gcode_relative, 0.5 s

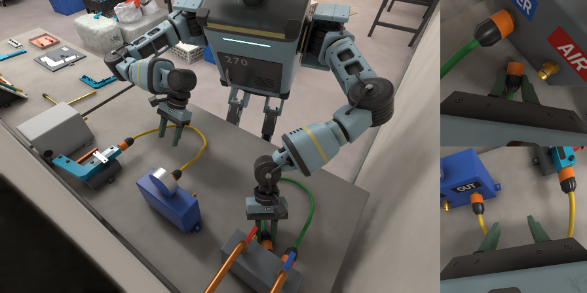R 502 -158 115, 49 -14 -86, -27 -96 0, 58. L 673 250 22, 54 24 -81, 39 -92 -1, 31. Base. Camera 940 237 718, -59 -27 -76, -39 92 -3

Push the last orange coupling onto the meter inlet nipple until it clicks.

T2 G91 G1 X-65.2 Y-43.6 Z20.6 A0.0 B-0.2 C-7.5 S0.0
